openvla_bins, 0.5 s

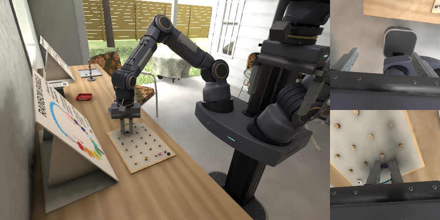R -159 87 769, -5 88 47, -99 4 -17, 19. L 253 -27 420, -5 88 47, -53 -42 74, 110. Base. Camera 466, 5 -88 -47

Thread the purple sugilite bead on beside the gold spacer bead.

128 129 129 128 128 128 0 128 128 128 128 128 128 255 128 128 128
